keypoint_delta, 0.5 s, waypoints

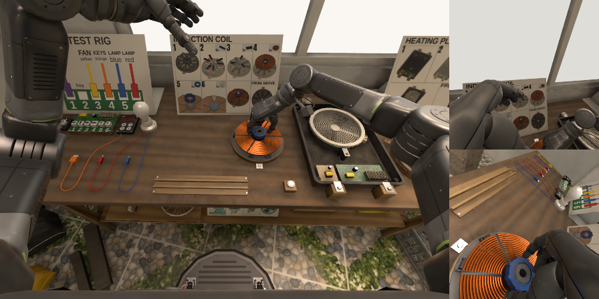R 127 517 458, 0 100 0, -100 0 -6, 36, tips 15 12 124, 16 83 126, 7 43 74, -10 40 66, -21 39 59. L -59 164 408, 73 68 9, -1 14 -99, 96, tips 15 12 123, 21 -106 124, 4 -106 125, -13 -107 122, -28 -104 102. Base. Head 0 52. Camera 585, 0 81 59, 100 0 0

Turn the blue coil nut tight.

R498500503481501498521501501t501519497i501482497m500500497r500500497l501500498 L501500499499499501499499501 B500500500
